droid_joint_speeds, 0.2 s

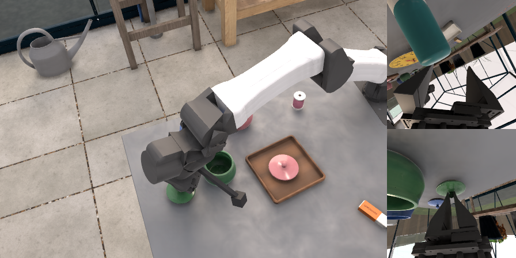R joints 17 58 41 62 113 46, 595 -174 849, 41 -29 -86, 54 84 -2, 10. L joints 7 -71 160 29 91 -43, 276 310 934, 88 -8 -47, 39 69 61, 75. Camera 601 196 1571, -8 -57 -81, -96 25 -8

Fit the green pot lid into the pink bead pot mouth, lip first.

[0.00, 0.11, -0.56, 0.44, -0.01, -0.03, 1.00, 0.00, 0.00, 0.00, 0.00, 0.00, 0.00, 0.00]
